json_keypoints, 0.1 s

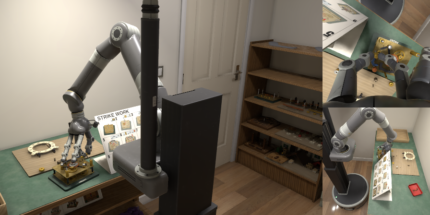R 485 119 114, -21 -3 -98, -43 90 6, 8, tips 0 -18 176, 30 121 160, 0 14 178, -30 123 159. Base. Camera -746 699 842, 71 -61 -35, -65 -76 3
{"arm": {"points": [510.3, 123.6, 231.2, 491.0, 106.7, 113.1, 478.7, 132.2, 114.8], "thumb": [0.0, -17.6, 175.7], "index": [30.3, 121.2, 160.1], "middle": [0.0, 14.1, 178.0], "ring": [-30.3, 122.8, 158.8]}, "base": [0.0, 0.0, 0.000]}

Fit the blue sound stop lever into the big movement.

{"arm": {"points": [509.5, 122.8, 220.1, 488.8, 109.7, 102.2, 480.1, 127.6, 103.4], "thumb": [0.0, -8.7, 172.3], "index": [30.3, 121.5, 159.8], "middle": [0.0, 0.7, 172.5], "ring": [-30.3, 123.1, 158.5]}}
